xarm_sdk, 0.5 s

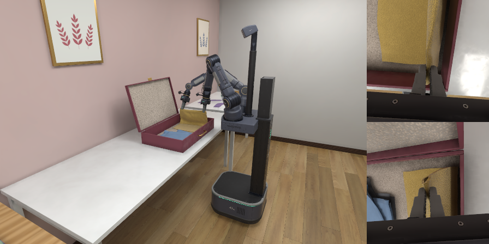R 614 14 955, 16 33 -93, 0 -94 -34, 6. L 377 20 957, 14 0 -99, 0 -100 0, 6. Base. Camera -432 1855 1501, 47 -83 -31, -87 -49 -2
right.set_servo_cartesian([613.6, 13.9, 955.3, -160.1, -8.8, -3.4])
right.set_gripper_position(50)
left.set_servo_cartesian([377.4, 20.3, 956.9, -179.9, -7.9, -0.2])
left.set_gripper_position(49)
base.move(0.0, 0.0, 0.0)

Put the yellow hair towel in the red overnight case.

right.set_servo_cartesian([614.2, 56.8, 926.3, -162.5, -8.0, -2.5])
right.set_gripper_position(59)
left.set_servo_cartesian([378.0, 62.9, 927.7, -179.9, -7.9, -0.1])
left.set_gripper_position(40)
base.move(0.1, 0.0, 0.0)
